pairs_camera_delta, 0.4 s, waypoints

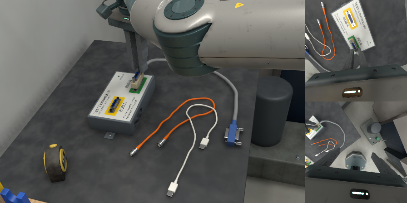R 289 -400 782, 9 75 65, 88 -36 30, 128. L -36 -99 919, 8 75 65, -83 -32 47, 17. Camera 622, -8 -75 -65

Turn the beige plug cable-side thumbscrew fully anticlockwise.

R: position x=+0 y=+0 z=+0 rotation rx=+0.0 ry=-0.1 rz=+0.0 | L: position x=+0 y=+0 z=-1 rotation rx=+4.5 ry=+41.0 rz=+35.5
